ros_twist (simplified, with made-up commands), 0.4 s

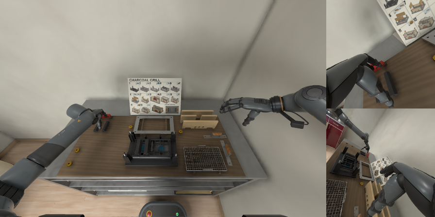R 468 -334 303, 15 26 -95, 48 82 30, 96, tips 17 -13 122, 29 106 123, 6 107 125, -18 107 121. L 601 422 99, -3 1 -100, -99 -11 3, 65, tips 17 11 123, 28 -99 126, 6 -43 74, -13 -40 66. Base. Head 0 45. Camera 132 0 695, 71 0 -71, 0 -100 0

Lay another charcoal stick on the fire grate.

right_twist: {linear: {x: 0.000, y: 0.000, z: 0.000}, angular: {x: 0.00, y: 0.00, z: 0.00}}
right_gripper: {position: 0.096}
right_thumb: {thumb_x: 0.000, thumb_y: 0.000, thumb_z: 0.000}
right_index: {index_x: 0.000, index_y: 0.000, index_z: 0.000}
right_middle: {middle_x: 0.000, middle_y: 0.000, middle_z: 0.000}
right_ring: {ring_x: 0.000, ring_y: 0.000, ring_z: 0.000}
left_twist: {linear: {x: 0.011, y: 0.024, z: -0.054}, angular: {x: -0.01, y: -0.06, z: 0.00}}
left_gripper: {position: 0.065}
left_thumb: {thumb_x: 0.000, thumb_y: 0.000, thumb_z: 0.000}
left_index: {index_x: 0.000, index_y: 0.000, index_z: 0.000}
left_middle: {middle_x: 0.000, middle_y: 0.000, middle_z: 0.000}
left_ring: {ring_x: 0.000, ring_y: 0.000, ring_z: 0.000}
cmd_vel: {linear: {x: 0.000, y: 0.000}, angular: {z: 0.000}}
head: {pan: 0.00, tilt: 0.00}
